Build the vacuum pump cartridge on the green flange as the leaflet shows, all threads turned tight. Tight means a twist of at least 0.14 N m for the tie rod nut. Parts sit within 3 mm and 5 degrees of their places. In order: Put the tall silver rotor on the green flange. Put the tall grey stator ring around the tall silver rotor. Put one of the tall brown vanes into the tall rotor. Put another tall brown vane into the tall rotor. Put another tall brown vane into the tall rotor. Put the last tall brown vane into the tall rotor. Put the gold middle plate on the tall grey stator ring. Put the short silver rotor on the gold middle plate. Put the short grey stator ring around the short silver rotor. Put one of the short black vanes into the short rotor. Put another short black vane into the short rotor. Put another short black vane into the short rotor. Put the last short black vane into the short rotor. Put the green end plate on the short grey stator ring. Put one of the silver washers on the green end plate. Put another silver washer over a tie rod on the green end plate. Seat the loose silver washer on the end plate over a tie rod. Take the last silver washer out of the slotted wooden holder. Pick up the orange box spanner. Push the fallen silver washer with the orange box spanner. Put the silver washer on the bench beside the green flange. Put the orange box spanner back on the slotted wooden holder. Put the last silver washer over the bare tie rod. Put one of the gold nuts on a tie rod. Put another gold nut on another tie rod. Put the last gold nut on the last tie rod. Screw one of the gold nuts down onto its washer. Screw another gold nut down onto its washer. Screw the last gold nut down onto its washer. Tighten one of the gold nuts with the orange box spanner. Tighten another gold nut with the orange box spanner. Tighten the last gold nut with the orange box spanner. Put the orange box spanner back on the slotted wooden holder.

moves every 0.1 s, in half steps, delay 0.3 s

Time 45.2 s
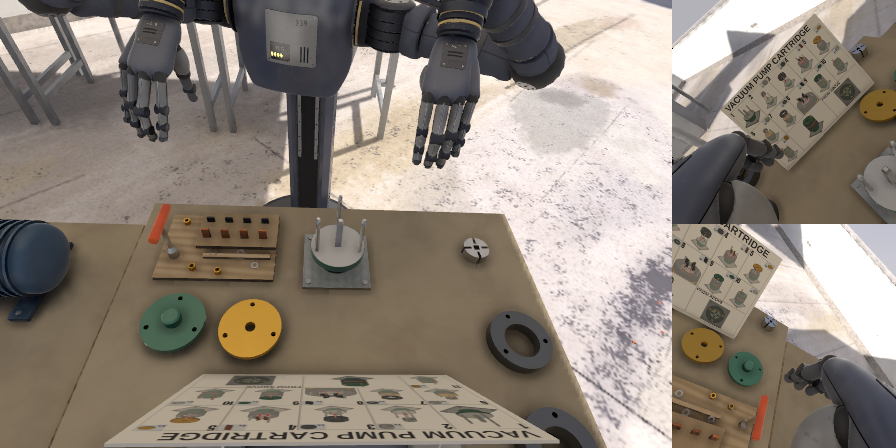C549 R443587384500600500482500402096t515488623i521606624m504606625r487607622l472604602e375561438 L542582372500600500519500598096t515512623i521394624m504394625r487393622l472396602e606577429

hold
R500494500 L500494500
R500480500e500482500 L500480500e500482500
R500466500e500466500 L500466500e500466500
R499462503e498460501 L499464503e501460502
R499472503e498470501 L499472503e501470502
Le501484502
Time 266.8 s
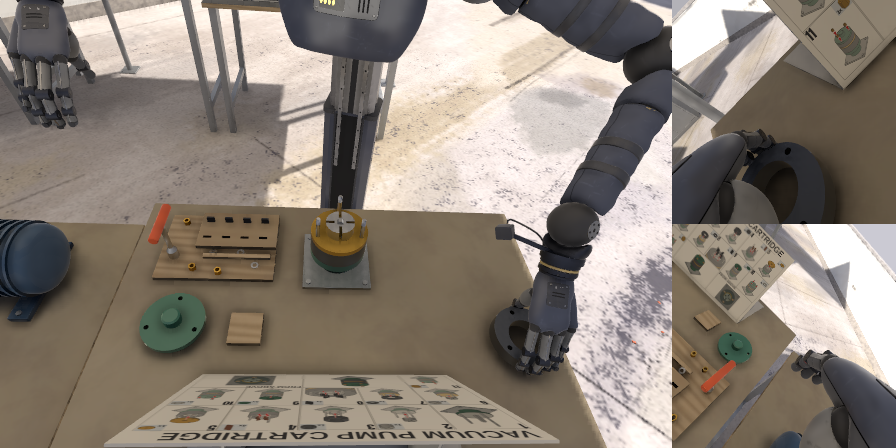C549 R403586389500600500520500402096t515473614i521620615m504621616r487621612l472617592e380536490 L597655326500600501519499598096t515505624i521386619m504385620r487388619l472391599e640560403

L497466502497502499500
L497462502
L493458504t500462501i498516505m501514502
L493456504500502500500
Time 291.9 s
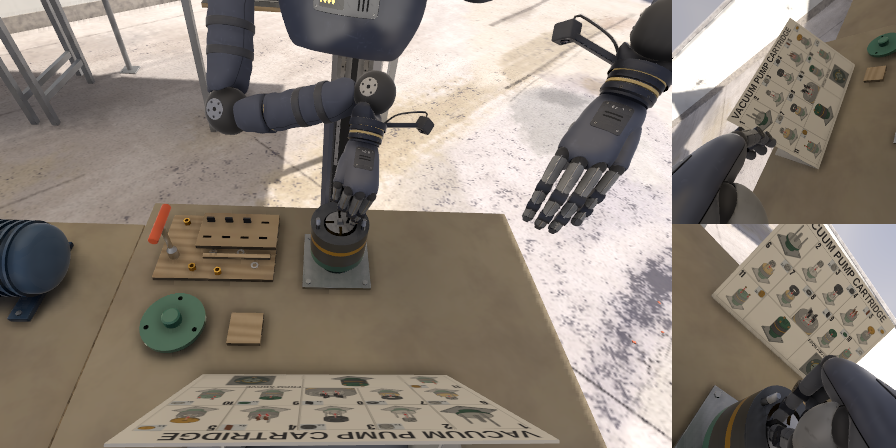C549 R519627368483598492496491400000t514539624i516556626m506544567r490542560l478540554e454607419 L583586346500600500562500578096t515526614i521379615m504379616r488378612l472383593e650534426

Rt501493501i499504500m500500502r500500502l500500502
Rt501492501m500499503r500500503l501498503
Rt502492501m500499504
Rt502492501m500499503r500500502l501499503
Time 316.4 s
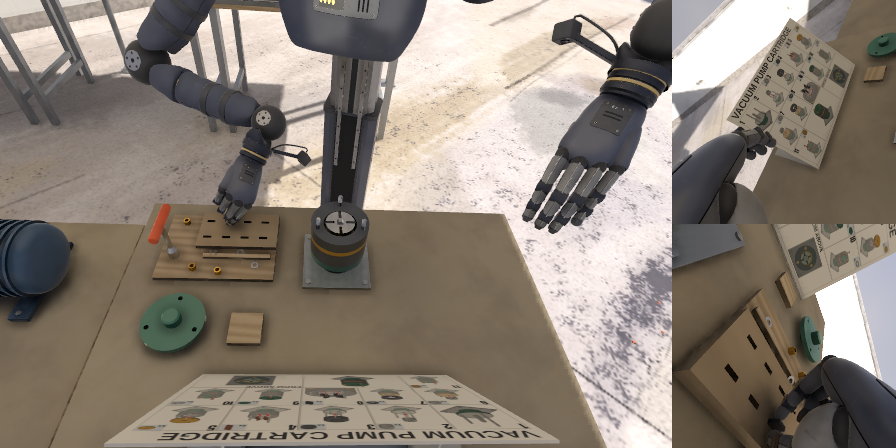C549 R454654389450587493502493400001t514535624i516557626m507543574r490540566l478539559e405600452 L583586346500600500562500578096t515526614i521379615m504379616r488378612l472383593e650534426

Rt502503499i501495498
Rt502506498i501493498m500500498r500500498l501500498
R497500499m500500497r500500497
R498488501m500500497l501500497
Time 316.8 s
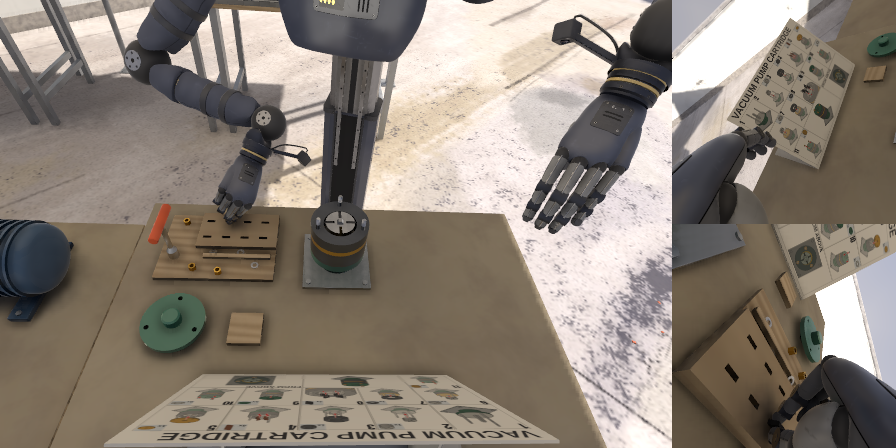C549 R454654389450587493502493400000t513537625i517553626m507543574r490540566l478539559e405600452 L583586346500600500562500578096t515526614i521379615m504379616r488378612l472383593e650534426

R500472500500496500500t502507498m500500497r500500497e490488492
R503456501500488500500t501505498i500496498m500500497l500501498e480478492
R504450499500478500500r500501498e473472496
R514442495498468501500e471468496
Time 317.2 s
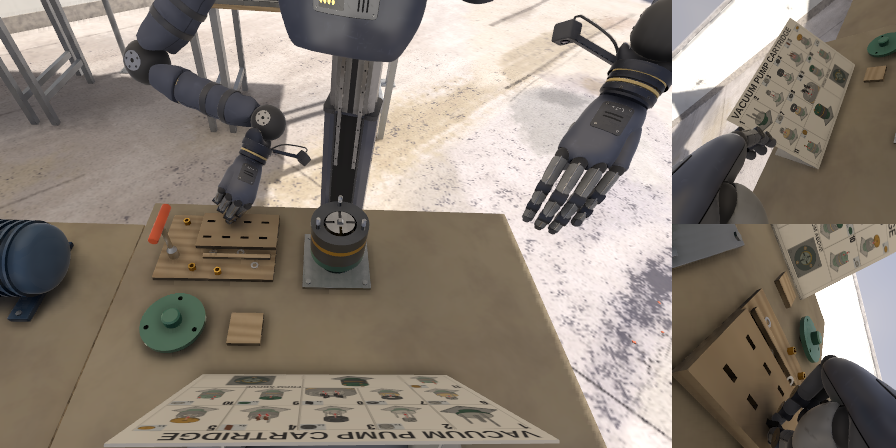C549 R454653389450587493503493400000t514536625i517552626m507544571r490540563l479539557e404599451 L583586346500600500562500578096t515526614i521379615m504379616r488378612l472383593e650534426

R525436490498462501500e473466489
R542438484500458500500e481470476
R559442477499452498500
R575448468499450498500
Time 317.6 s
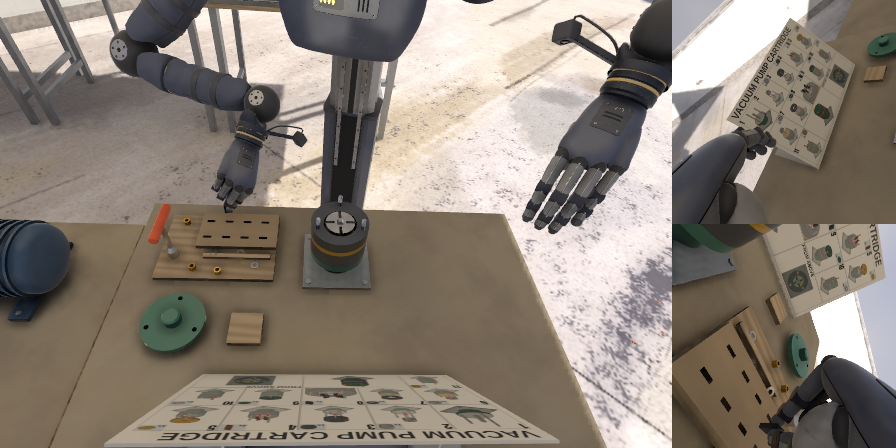C549 R456641388452586482522492403000t514535625i517550625m507544568r490541561l479540555e398592450 L583586346500600500562500578096t515526614i521379615m504379616r488378612l472383593e650534426

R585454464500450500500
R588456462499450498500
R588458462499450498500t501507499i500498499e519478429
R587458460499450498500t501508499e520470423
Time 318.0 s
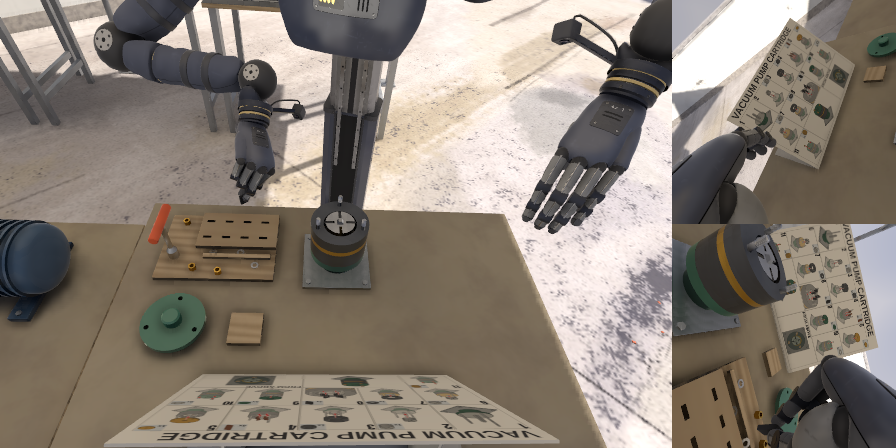C549 R473627380463586465559492420000t514537624i517548624m507544568r490541561l479540555e399589440 L583586346500600500562500578096t515526614i521379615m504379616r488378612l472383593e650534426

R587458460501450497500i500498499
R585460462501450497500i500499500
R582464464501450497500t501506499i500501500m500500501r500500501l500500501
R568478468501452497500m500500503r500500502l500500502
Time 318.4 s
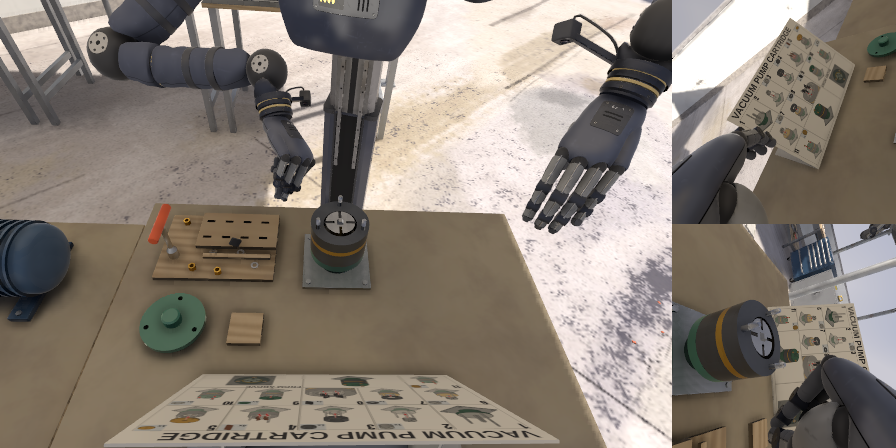C549 R493618371480586453585491448000t514537625i517548624m507544568r490541561l479540555e404583423 L583586346500600500562500578096t515526614i521379615m504379616r488378612l472383593e650534426

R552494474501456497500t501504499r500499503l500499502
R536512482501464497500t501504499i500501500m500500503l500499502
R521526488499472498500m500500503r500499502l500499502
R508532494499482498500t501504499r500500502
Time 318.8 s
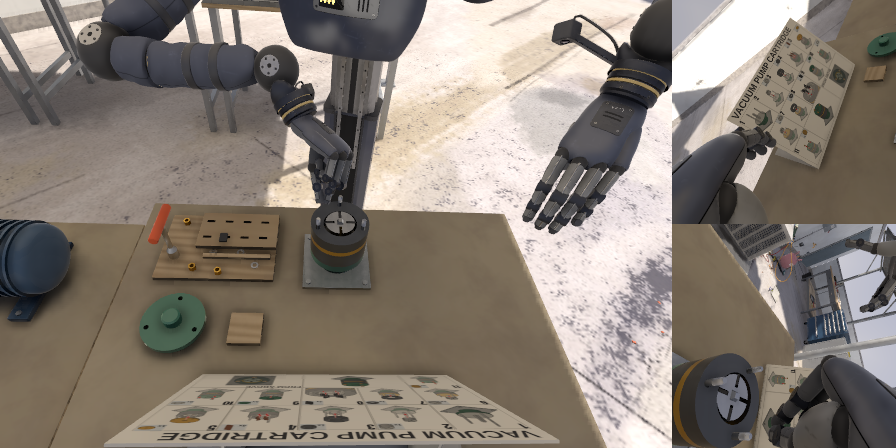C549 R510613364499586449598490481000t514538625i517549625m507543570r491541563l479540557e409574411 L583586346500600500562500578096t515526614i521379615m504379616r488378612l472383593e650534426

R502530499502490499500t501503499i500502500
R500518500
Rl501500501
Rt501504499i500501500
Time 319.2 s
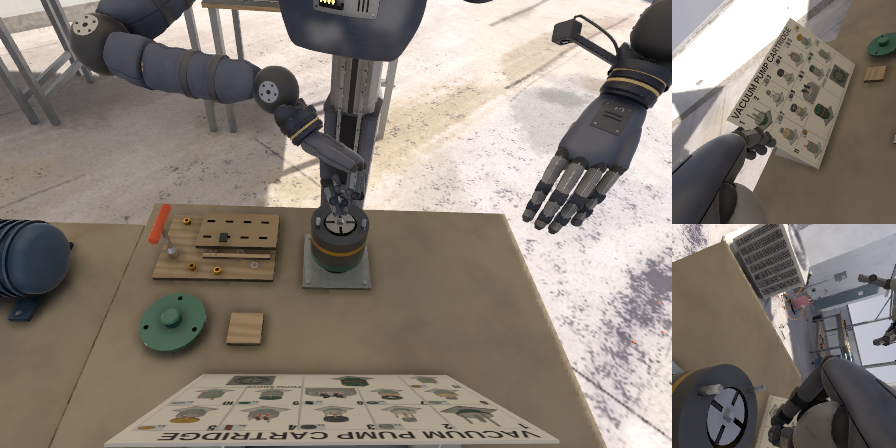C549 R513618363507586449599490496000t514538625i517549625m507543573r491540565l478539559e409573409 L583586346500600500562500578096t515526614i521379615m504379616r488378612l472383593e650534426

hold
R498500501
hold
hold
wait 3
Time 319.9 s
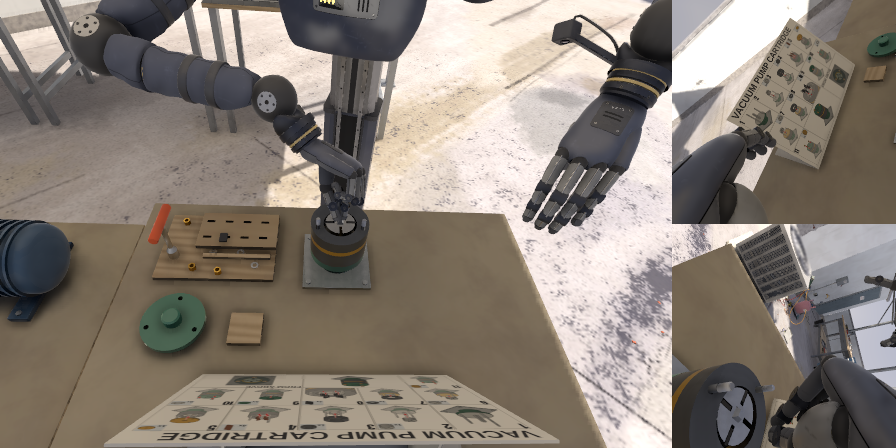C549 R513620363507586450599490497000t514538625i518549625m507543572r490540564l479540558e409573409 L583586346500600500562500578096t515526614i521379615m504379616r488378612l472383593e650534426

Ri500502500
hold
hold
hold
Rt501503499
hold
hold
Rt501504499
Ri500501500l500500499
hold
hold
hold
hold
Ri500502500
hold
hold
Rt501503499
hold
hold
Rr499500499
Rt501504499i500501500m500500499
hold
hold
Rl500501499
hold
hold
Ri500502500
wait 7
Rt500503499
hold
R497490502500508500500t500501499i499504501l500500501
R489480505498516501500t501496499i499510501m500500501r500500501
R471484515498526501500t501492499i499517502m500500502l500500501
R449496525500534500500t500492500i498512500r500500501
R429506534500540500500t500496500i499506499l501500501e464526558
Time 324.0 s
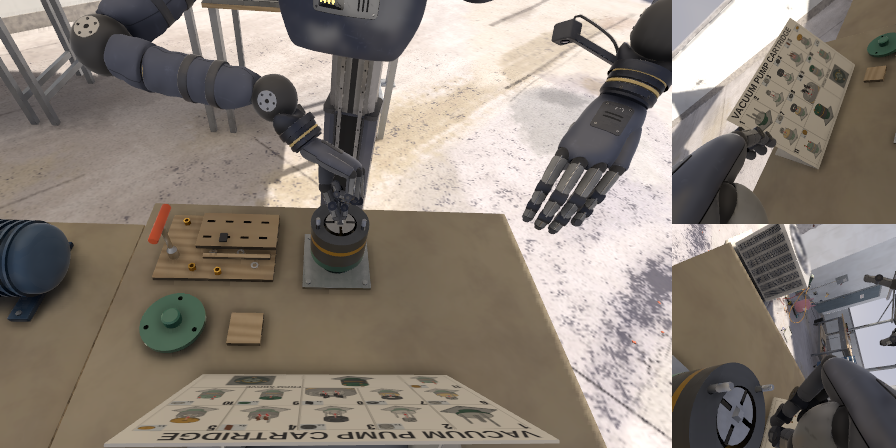C549 R512618363504586449599490491000t514537624i517552626m507543573r490540565l478540558e409574410 L583586346500600500562500578096t515526614i521379615m504379616r488378612l472383593e650534426

R417512537501544502500i499500499e463526566
R412514541501548502500e466528574
R410514542499550503500e467524576
R407514541499552503500e470516573
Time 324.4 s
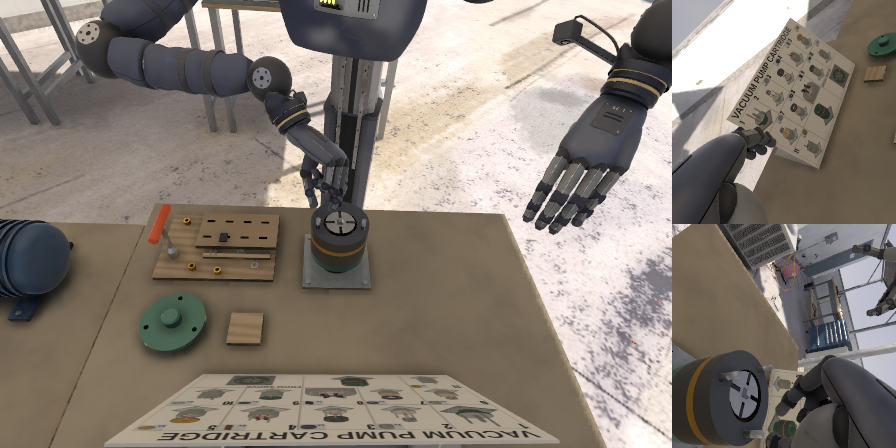C549 R497618370489586451592490462008t515531624i516563625m507543574r490540566l479540559e402580422 L583586346500600500562500578096t515526614i521379615m504379616r488378612l472383593e650534426

R409516540501552502500t500501501
R414520537501550502500
R419526531501550502500
R429538527501550502500
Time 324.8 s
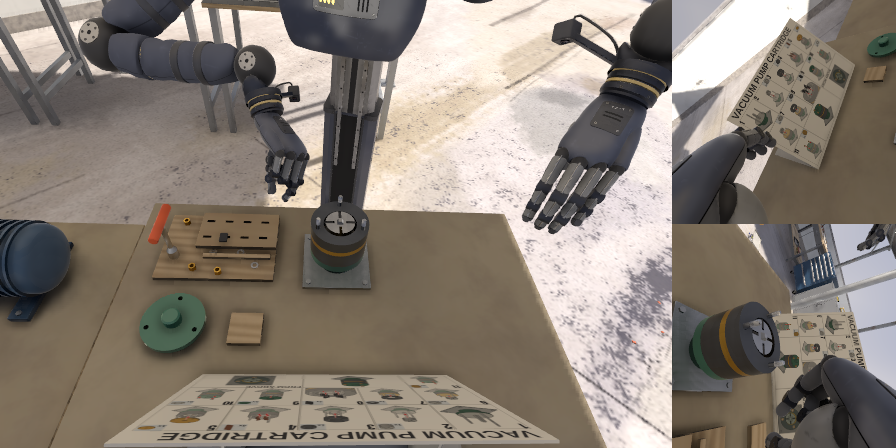C549 R476621379471586459571491430008t515531624i516563625m507543574r490540566l479540559e395584439 L583586346500600500562500578096t515526614i521379615m504379616r488378612l472383593e650534426

R440548526502550503500
R456558520502548503500e520534518
R468564514501546502500e529538507
R480562506501540502500
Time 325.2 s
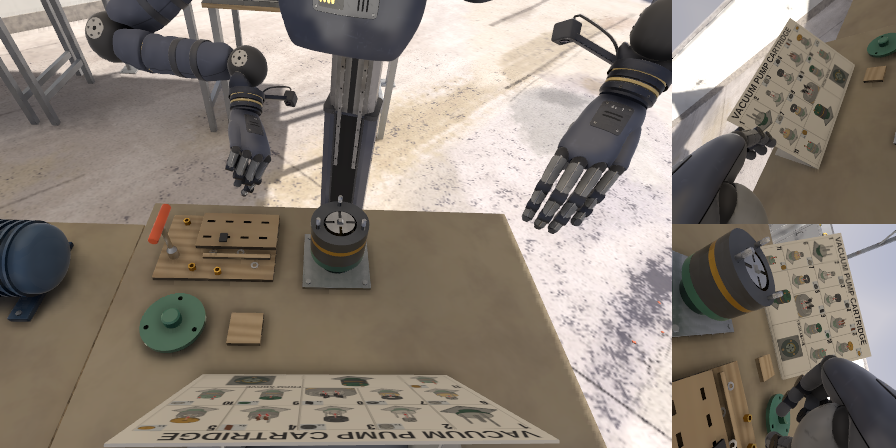C549 R461628385459587471544492411007t515531625i516563625m507543574r490540566l479540559e394588450 L583586346500600500562500578096t515526614i521379615m504379616r488378612l472383593e650534426

R489556502501532502500
R496546501500524500500t500501500
R498534501500518500500
R500518500
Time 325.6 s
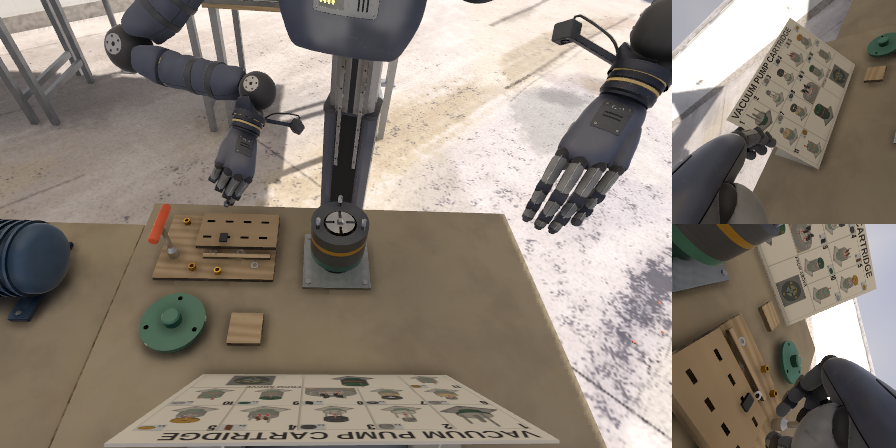C549 R454641389451586487513493401007t515532625i516563625m507543574r490540566l479540559e401596451 L583586346500600500562500578096t515526614i521379615m504379616r488378612l472383593e650534426

R500506500500502500500
hold
hold
hold
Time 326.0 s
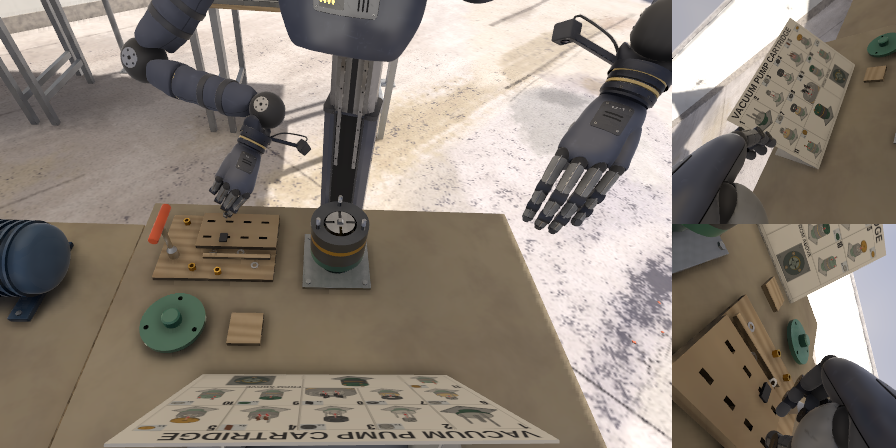C549 R454647389450586492502493400006t515532625i516563625m507543574r490540566l479540559e404599452 L583586346500600500562500578096t515526614i521379615m504379616r488378612l472383593e650534426

Rt500499500i499501501
Rt500492501i499510502
Rt500477502i499525502
Rt500464500i499536498
Rt501465497i501532495
Rt500477496
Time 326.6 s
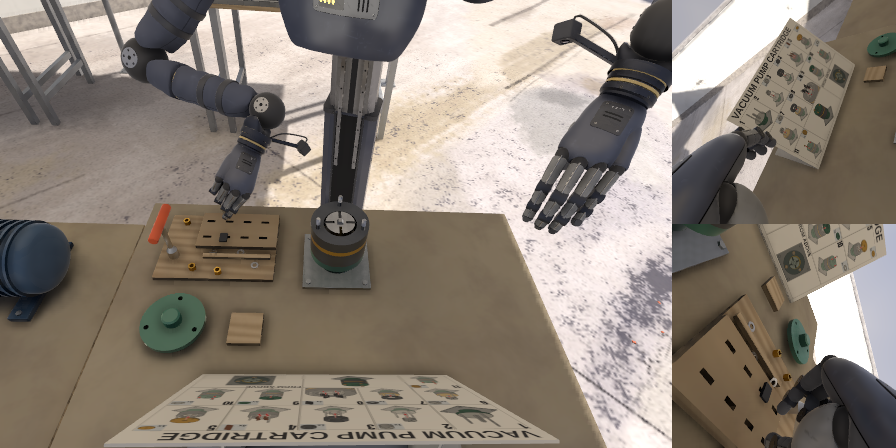C549 R454647389450586492502493400030t515518627i514581628m507544574r490540566l479540559e404599452 L583586346500600500562500578096t515526614i521379615m504379616r488378612l472383593e650534426

hold
Rt500496499
hold
Ri500499500
